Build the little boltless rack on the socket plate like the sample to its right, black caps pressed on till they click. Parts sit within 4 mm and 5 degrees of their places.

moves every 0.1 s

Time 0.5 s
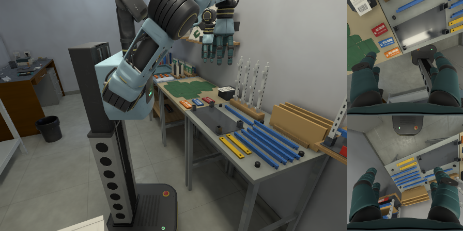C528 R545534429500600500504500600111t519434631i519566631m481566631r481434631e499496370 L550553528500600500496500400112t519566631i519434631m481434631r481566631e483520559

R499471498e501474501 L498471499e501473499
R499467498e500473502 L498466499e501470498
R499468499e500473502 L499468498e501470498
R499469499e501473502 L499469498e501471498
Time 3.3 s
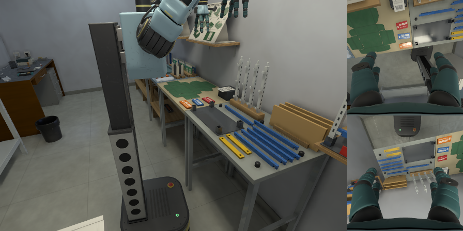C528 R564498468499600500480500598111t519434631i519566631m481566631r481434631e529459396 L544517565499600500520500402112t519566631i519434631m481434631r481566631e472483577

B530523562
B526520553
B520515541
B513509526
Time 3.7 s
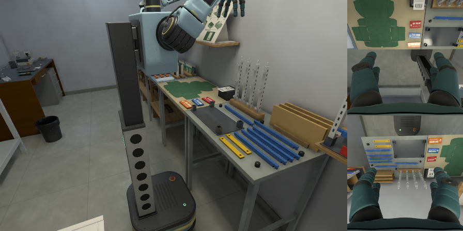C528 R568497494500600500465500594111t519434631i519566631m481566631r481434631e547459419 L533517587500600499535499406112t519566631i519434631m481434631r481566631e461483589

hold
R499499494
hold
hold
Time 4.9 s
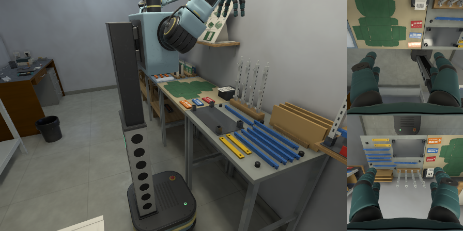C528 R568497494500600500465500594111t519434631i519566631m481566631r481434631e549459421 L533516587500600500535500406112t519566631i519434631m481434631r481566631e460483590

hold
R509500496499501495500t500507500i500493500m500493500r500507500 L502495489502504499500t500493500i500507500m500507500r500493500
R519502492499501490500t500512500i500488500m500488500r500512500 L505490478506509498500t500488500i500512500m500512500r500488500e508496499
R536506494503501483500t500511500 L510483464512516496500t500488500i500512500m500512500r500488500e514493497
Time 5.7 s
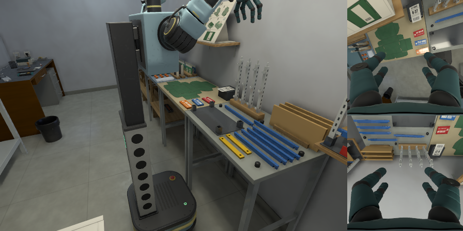C528 R593503494535593515462500593074t519456631i519546631m481546631r481454631e551460415 L541507569515595528503528404074t519544631i519454631m481454631r481546631e466476586

R555517504522484468500t500512500i500489500m500489500r500511500 L519475463527530489500t500489500i500511500m500511500r500489500
R541511507522481468500t500512500i500489500m500489500r500511500 L523474467524531487500t500489500i500511500m500511500r500489500
R528505509521478469500t500512500i500488500m500488500r500512500e505516460 L530474467521532484500t500488500i500511500m500511500r500489500e510493494
R514498512519475469500t500511500i500488500m500488500r500512500e502515464 L536471466518533481500t500488500i500512500m500512500r500488500e510498498
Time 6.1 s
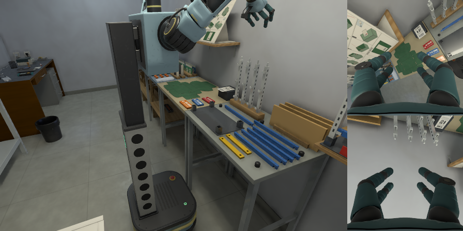C528 R608506497558568544443496582046t519470631i519533631m481533631r481467631e553465401 L550498558542580543478555420048t519530631i519466632m481466632r481534632e468470582

R502492514516473469500t500505500i500489500m500489500r500511500 L539469464516533479500t500494500i500511500m500511500r500489500
R491486515513472469500t500504500i500495500m500495500r500505500 L539466463516533477500t500495500i500506500m500506500r500494500
R483482514511472469500t500504499i500495499m500495499r500505499 L537463463516533477500t500498499i500502499m500502499r500498499
R477480514509472469500t500512497i500484495m500484495r500516495 L534460463516533476500t500492498i500509497m500509497r500491497
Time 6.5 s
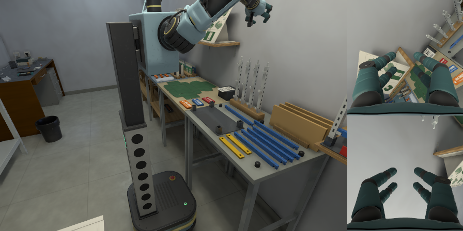C528 R607502502560542568423507563034t519476631i519526631m481526631r481474631e554471391 L563488548571561536468573439035t519525631i519474631m481474631r481526631e471469581

R474480515507472468500t500501500i500498500m500498500r500502500 L531457463517532476500t500499500i500502500m500502500r500498500e501502502
R473481516506473467500t500497501 L527455464519531476500e500502502
R473483516505474466500 L522454465521530476500t500503501i500498501m500498501r500502501e500503502
R473486516503474466500 L517454465522528476500e500505503
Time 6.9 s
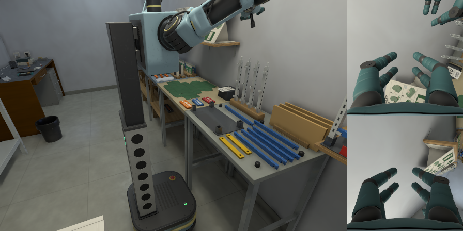C528 R598495509544514589415539536030t519476631i519523631m481523631r481477631e558480386 L574471533595530513475593472031t519523631i519476631m481476631r481524631e472469581

R473488516502474466500i500502500m500502500r500498500 L513454466523527475500e501506504
R474492516501475465500 L508456467524526475500e501507505
R475496516499475465500 L503458468525525475500e501507506
R476504518497475466500 L498461470527523475500e501508506
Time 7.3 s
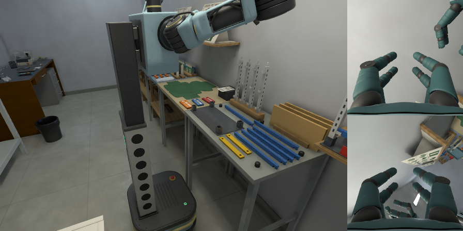C528 R589492515520502598430570513032t519476631i519524631m481524631r481476631e562490385 L577456521599502489498600504032t519524631i519476631m481476631r481524631e472471582

R478510519495474466500 L494464471528522475500e501508506
R482518521492474467500 L491469472529520475500e500508506
R487524521489475468500 L488474474529519475500e500508505
R493531521485477468500 L486479476530518475500e500508505
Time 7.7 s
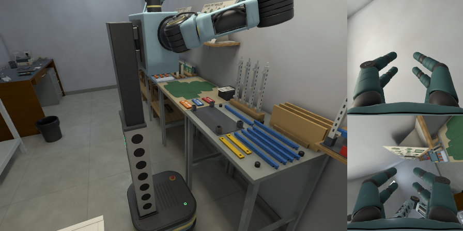C528 R583498522492510599461591488032t519476631i519524631m481524631r481476631e567494392 L575445511592483464530589534032t519524631i519476631m481476631r481524631e472473584

R499537521482479469500 L483483478531517475500e500508505
R507542520479481469500 L482489479531516475500e499507505
R514545518477484470500 L481495481532515476500e499507505
R522546516474486470500 L480502484532515476500
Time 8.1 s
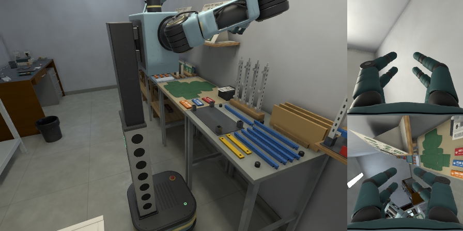C528 R585513529479538590500592461032t519476631i519524631m481524631r481476631e570490405 L568442503577477440559560553032t519524631i519476631m481476631r481524631e472475585

R528546513472489471500 L480507486532514476500
R534545509469492472500 L480513490533514477500e498506504
R538543504467495473500 L481518492534514477500
R541539498466498475500 L484524494535514479500
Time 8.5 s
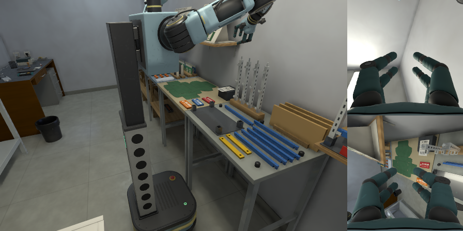C528 R597530531488572568531568434032t519476631i519524631m481524631r481476631e568484423 L562446499560485422580519557032t519524631i519476631m481476631r481524631e471477586

R541536491465500476500 L487529496535514480500
R540531482464503479500 L491535498535514481500
R537528475464505481500e486509549 L494539501535515481500
R532524470467507484500e492516538 L496544505535516482500
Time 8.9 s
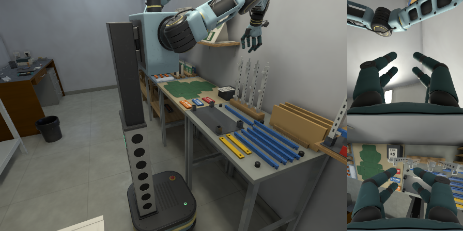C528 R611541525508594533541527413032t519476631i519524631m481524631r481476631e564484441 L558459498545507411588479543032t519524631i519476631m481476631r481524631e472478587

R525521468471507488500e495519528 L498547510536516484500
R515518471477507493500e497517519 L501550515536517485500
R506514476484505498500e498512513 L503552520537517487500
R501509484491503500500 L504554525537518488500
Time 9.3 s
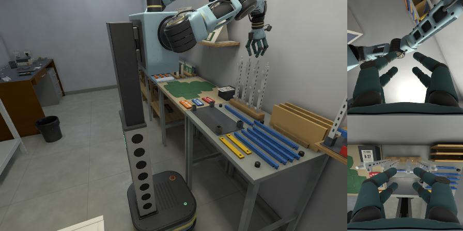C528 R617547516516598508537502407032t519476631i519524631m481524631r481476631e563488448 L559476504532537413587452511032t519524631i519476631m481476631r481524631e476478586

L505555531537519490500e516493492
L507556537537520492500
L509556542537521494500
L511554546537522496500
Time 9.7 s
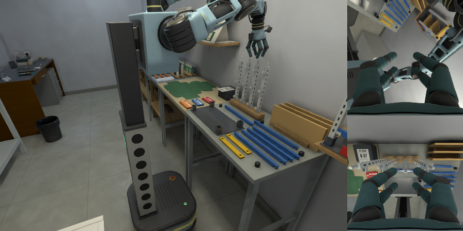C528 R617548515516599506536500407032t519476631i519524631m481524631r481476631e563489449 L561496518518568429579447469032t519524631i519476631m481476631r481524631e481477584

L514552548536522497500
L523549547534520496500e530495484
L532545545532518494500e532496482
L542543541530517491500e534498480
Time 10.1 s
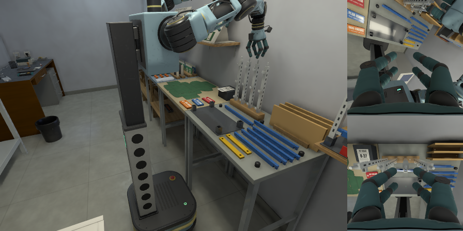C528 R617548515516599506536500407032t519476631i519524631m481524631r481476631e563489449 L570513535509590456565462434032t519524631i519476631m481476631r481524631e490475580

L549542537528517489500e537503479
L553543533527518488500e539506477
L554545529527518489500
L553547523526516491500
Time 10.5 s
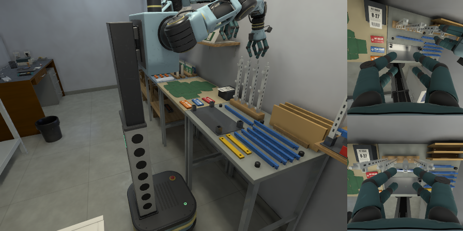C528 R617548515516599506536500407032t519476631i519524631m481524631r481476631e563489449 L587528547513598483546479414032t519524631i519476631m481476631r481524631e503477573

L550550517525513494500
L544548508522509495500
L536544500518505496500
L524534492510502498500
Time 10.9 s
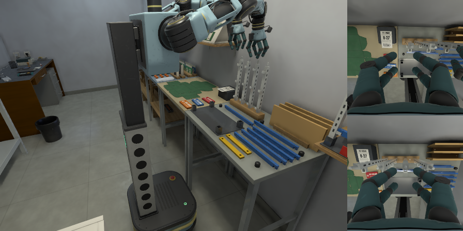C528 R617548514516599506536500407032t519476631i519524631m481524631r481476631e563489449 L601544551516599505536499407032t519524631i519476631m481476631r481524631e516483563

L514524487504501499500
L506513488
hold
R498499499
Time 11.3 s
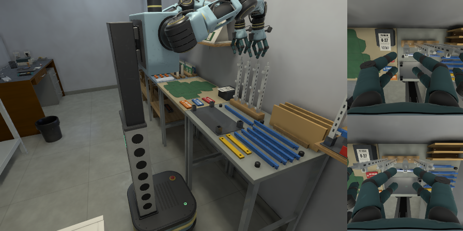C528 R617548514516599506536500407032t519476631i519524631m481524631r481476631e563489449 L604548548516598506535500406032t519524631i519476631m481476631r481524631e520486559

hold
hold
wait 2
R497499497 L498499498
hold
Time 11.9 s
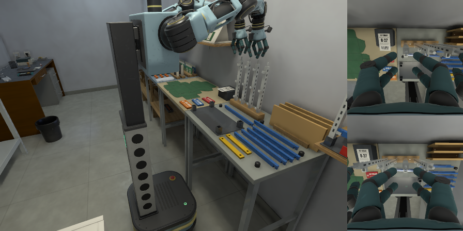C528 R617548514516599506536500407032t519476631i519524631m481524631r481476631e563489448 L604549548516598506535500406032t519524631i519476631m481476631r481524631e520486559

hold
L498499499
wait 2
R498508499500501500500 L499507499
R499517498 L499516498
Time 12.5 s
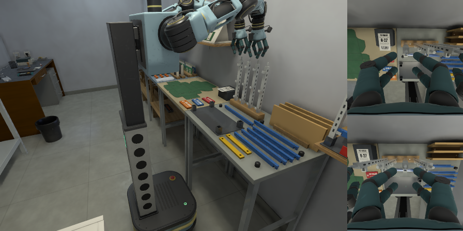C528 R616548514516599506536500407032t519476631i519524631m481524631r481476631e563488448 L604549547517598506535500406032t519524631i519476631m481476631r481524631e520486559

R499527498e507517500 L500524498
R500530499e506520499 L500528498
R499528499 L500526498
R499523499 L499523499
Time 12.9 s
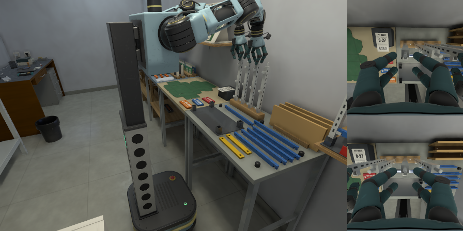C528 R617558514516599506535500406032t519476631i519524631m481524631r481476631e565493448 L604558547516598506535500406032t519524631i519476631m481476631r481524631e521490560

R498519498 L498518499
R498515498 L497515499
R498510499 L498509499
hold
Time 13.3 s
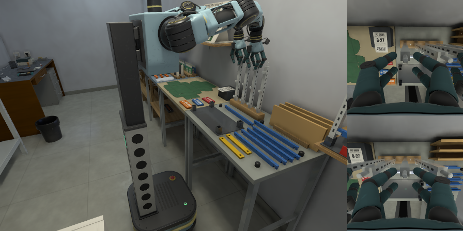C528 R617563514516599506535500406032t519476631i519524631m481524631r481476631e565496448 L604563547516598506535500406032t519524631i519476631m481476631r481524631e522492560

hold
hold
hold
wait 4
Rt500512500i500488500m500488500r500512500 Lt500488500i500512500m500512500r500488500
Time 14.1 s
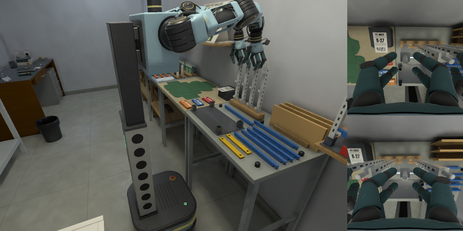C528 R617564514516599506535500406032t519476631i519524631m481524631r481476631e565496448 L604564547517598506535500406031t519523631i519476631m481476631r481524631e522492560

hold
Rt500512500i500488500m500488500r500512500 Lt500489500i500512500m500512500r500488500
Rt500509496i500486495m500486495r500514495 Lt500491496i500514495m500514495r500486495
Rt500521488i500468481m500471482r500529482 Lt500479488i500532481m500530482r500470482
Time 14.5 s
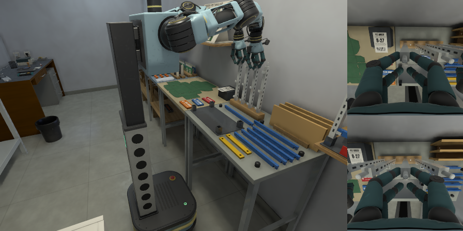C528 R617564514516599506535500406013t519486631i519515632m481508629r481492629e565496448 L604564547517598506535500406013t519514631i519485632m481492629r481508629e522492560

Rt500531479i500456464m500461467r500539467 Lt500469479i500544465m500539468r500461468
R499494499t500528482i500459468m500469475r500531475 L499495499t500472482i500541469m500530475r500470475
R498486499t500531479i500455462m500466470r500534470 L498486499t500470480i500544464m500533471r500467471
R497477498t500532479i500455461m500466469r500534469 L498478499t500469479i500546461m500534469r500466469e500491495
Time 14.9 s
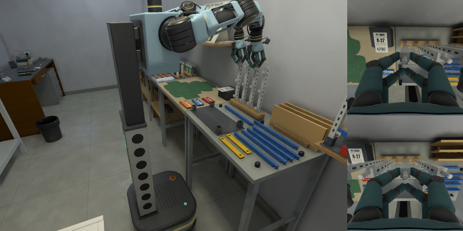C528 R617562514516599506535500406010t519487630i519514631m481505627r481495627e565495448 L605562547516598506535500406011t519513630i519486631m481495627r481505627e522492560

R497472498t500532478i500455460m500465468r500535468 L498472499t500468478i500546460m500535468r500465468
R498470498 L498470498
R499472498 L498471499
R498476499500502500500 L498475499500499500500
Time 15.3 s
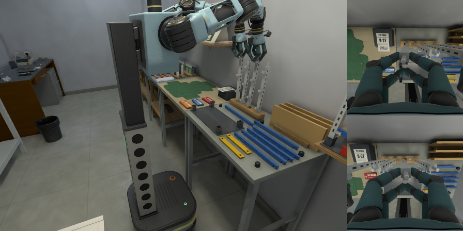C528 R617553514516599506535500406010t519488630i519514631m481505627r481495627e564492447 L604552547516598506535500406010t519512630i519486631m481495627r481505627e520488559

R498479498500504500500 L498479499500497500500
R495482497500508500500 L497481498500493500500
R491484493500511500500 L495479498500490500500
R486485489500515499500 L491477496500486500500
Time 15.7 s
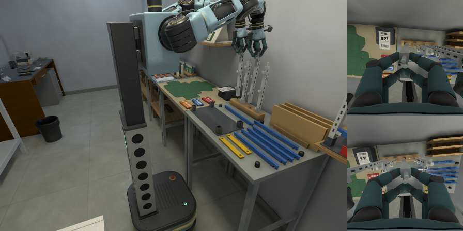C528 R615547513516599504526500403010t519488630i519514631m481505627r481495627e563489447 L604546547516598507543500410010t519512630i519486631m481495627r481505627e520485558

R482487484500518499500 L487476495500483500500
R476488480500521500500 L482477493500479500500
R472489476500525500500 L476477492500476500500
R467491472500527500500e493472476 L470480490500474500500t500469480i500546459
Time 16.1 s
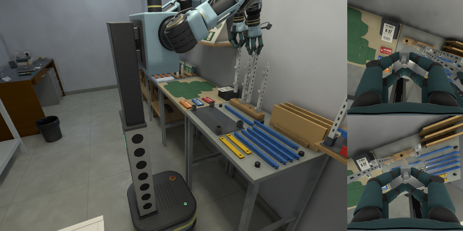C528 R608543507518598500501500400010t519488630i519514631m481505627r481495627e563481440 L598539545514598511563500423010t519512630i519486631m481495627r481505627e516479558

R462495468500529500500t500531479i500454459e490471474 L465485488500473500500e484483507
R458500465500530501500e492476471 L460491487500472500500e483485509
R456503463500530501500e495481469 L456497486500472500500
R455506463500530501500 L453503485500472500500
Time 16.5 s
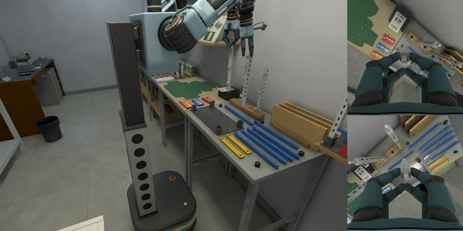C528 R595544496517598495468501405010t519487630i519514631m481505627r481495627e560471430 L585536541510598515585499447010t518512630i519486631m481495627r481505627e510473561

R455507462500530501500 L451508483500473501500
R455508462499531501500 L449512483500473501500
R454508462499531501500 L448513483500473501500e483492508
R454508462499530501500e491490475 L448514483500474501500e484495510
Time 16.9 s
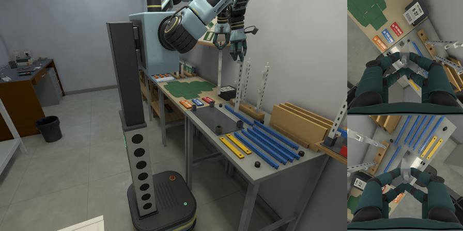C528 R580546483514598490437501422010t518487630i519514631m481505627r481495627e556465420 L568540535505598517597499475010t518512630i519486631m481495627r481505627e502467564

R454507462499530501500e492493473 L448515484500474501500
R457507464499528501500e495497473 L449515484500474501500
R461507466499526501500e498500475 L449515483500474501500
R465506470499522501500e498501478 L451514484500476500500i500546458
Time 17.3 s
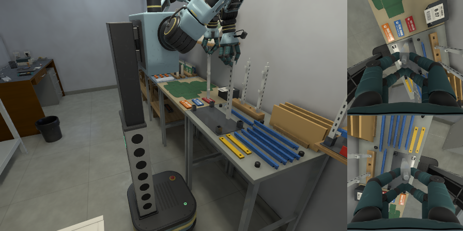C528 R566549472510599486416500446010t518487630i519514631m481505627r481495627e553463411 L552545530500598518600499505010t518512630i519486631m481495627r481505627e496465566

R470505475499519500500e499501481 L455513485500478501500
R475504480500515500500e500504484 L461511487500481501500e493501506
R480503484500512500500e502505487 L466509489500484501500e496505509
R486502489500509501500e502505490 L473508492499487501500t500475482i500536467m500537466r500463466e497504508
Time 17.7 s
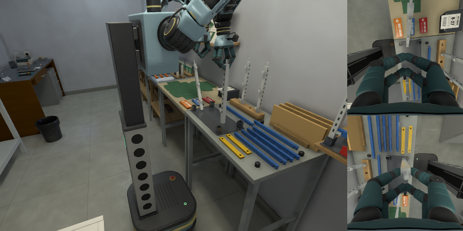C528 R558551465507599485408501461010t518487630i519514631m481505627r481495627e553464405 L539549526496598517596499526000t518505626i519496626m481495627r481505627e493463567

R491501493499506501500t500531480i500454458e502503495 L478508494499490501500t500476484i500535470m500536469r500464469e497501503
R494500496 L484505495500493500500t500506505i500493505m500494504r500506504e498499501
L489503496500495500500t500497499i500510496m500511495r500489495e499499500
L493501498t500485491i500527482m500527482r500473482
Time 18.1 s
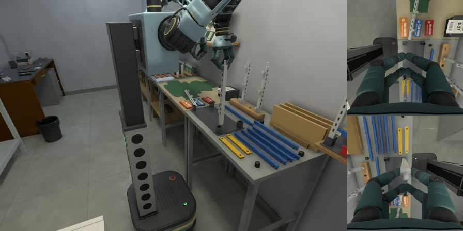C528 R556551463506598484406500465010t518487630i519514631m481505627r481495627e553464403 L534551525495598517594499534000t518507629i519495629m481494629r481506629e492463567

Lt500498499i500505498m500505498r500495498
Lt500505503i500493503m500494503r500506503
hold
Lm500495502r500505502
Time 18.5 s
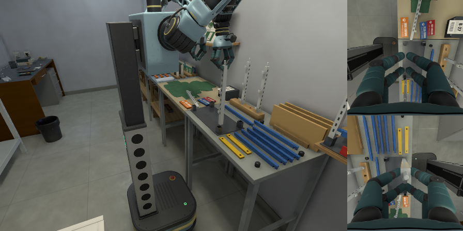C528 R556551464506598484406500465010t518487630i519514631m481505627r481495627e553464403 L534551525494598517594500535003t518510631i519491630m481490631r481509631e492463568

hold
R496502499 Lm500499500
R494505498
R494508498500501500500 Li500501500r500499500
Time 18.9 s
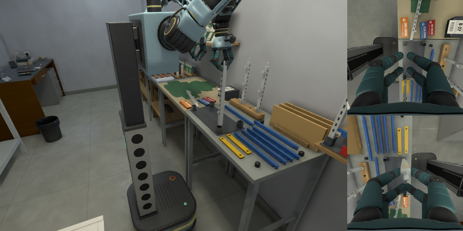C528 R555552463506598484406500465010t518487630i519514631m481505627r481495627e553464403 L534551525494598517594500535006t518511631i519489631m481489631r481511631e492463568

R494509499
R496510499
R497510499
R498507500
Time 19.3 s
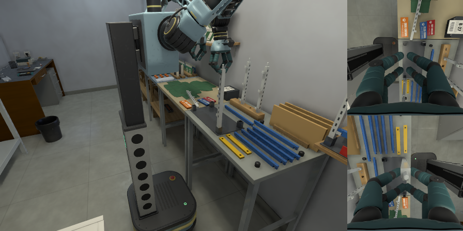C528 R554556463505598483406499466010t518487630i519514631m481505627r481495627e554465405 L534551525494598517594500535005t518511631i519490631m481489631r481510631e492463568

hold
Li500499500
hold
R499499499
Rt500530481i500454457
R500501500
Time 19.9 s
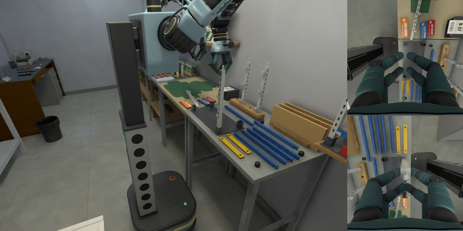C528 R554556463505598484406499466010t518487630i519514631m481505627r481495627e554465405 L534551525494598517594500535006t518511631i519489631m481489631r481510631e492463568

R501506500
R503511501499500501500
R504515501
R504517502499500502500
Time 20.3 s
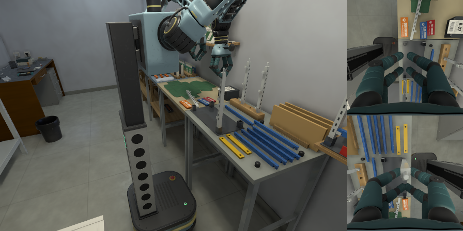C528 R556560463504598483406498466010t518487630i519514631m481505627r481495627e556466407 L534551525494598517594500535006t518511631i519489631m481489631r481510631e492463568

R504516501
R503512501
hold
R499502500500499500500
